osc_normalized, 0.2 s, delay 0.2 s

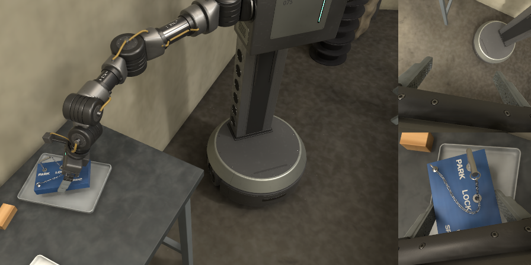R 391 -892 62, -6 -52 -85, -99 14 -2, 100. L 592 69 280, -28 -36 -89, -80 60 1, 110. Camera 1132 -673 1047, -61 18 -77, 29 96 0

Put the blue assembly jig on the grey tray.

[0.001, 0.000, 0.000, 0.000, 0.000, 0.000, -0.63, 0.000, 0.000, 0.000, 0.000, 0.000, 0.000, -1.00]
